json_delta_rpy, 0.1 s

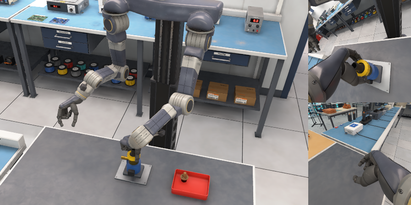R 504 -247 190, 52 24 -82, 42 -91 0, 22, tips 15 21 124, 16 72 125, 6 43 74, -10 40 66, -21 39 60. L 486 82 122, 1 0 -100, 65 76 0, 50, tips 15 -13 124, 24 -78 125, 7 -77 125, -10 -43 56, -22 -42 51. Base. Camera 1399 536 1167, -75 -30 -60, -40 92 4

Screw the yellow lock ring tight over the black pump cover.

{"left": {"position": {"x": -0.4, "y": 0.0, "z": -0.1}, "rotation": {"roll": -0.1, "pitch": 0.1, "yaw": -8.3}, "grip": 0.36, "thumb": {"thumb_x": 0.1, "thumb_y": 5.0, "thumb_z": 1.6}, "index": {"index_x": 0.1, "index_y": -3.1, "index_z": 0.2}, "middle": {"middle_x": 0.2, "middle_y": -2.4, "middle_z": 1.7}}}
